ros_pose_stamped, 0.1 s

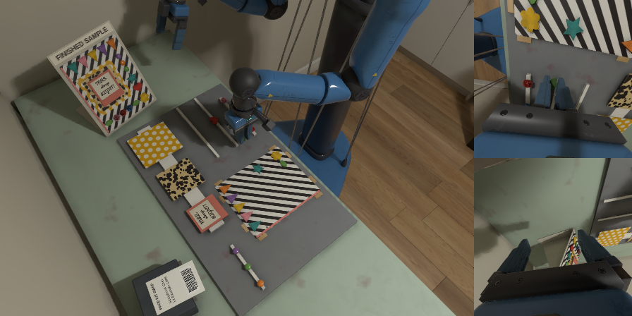R 397 -326 953, 37 0 -93, 0 100 0, 94. L 397 79 855, 0 -1 -100, 100 1 0, 15. Base. Camera 768 559 1692, -32 -43 -84, -81 59 0
right_pose: {position: {x: 0.3968, y: -0.3260, z: 0.9533}, orientation: {x: -0.001, y: 0.982, z: 0.000, w: 0.190}}
right_gripper: {position: 0.0940}
left_pose: {position: {x: 0.3968, y: 0.0787, z: 0.8553}, orientation: {x: 0.704, y: 0.710, z: -0.001, w: 0.003}}
left_gripper: {position: 0.0147}
base: {forward: 0.0000, left: 0.0000, turn_left: 0.000}

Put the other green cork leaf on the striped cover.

right_pose: {position: {x: 0.3968, y: -0.3261, z: 0.9533}, orientation: {x: -0.001, y: 0.982, z: 0.000, w: 0.190}}
left_pose: {position: {x: 0.3849, y: 0.1284, z: 0.8549}, orientation: {x: 0.704, y: 0.710, z: 0.001, w: 0.001}}
left_gripper: {position: 0.0098}
base: {forward: 0.0001, left: 0.0001, turn_left: 0.000}
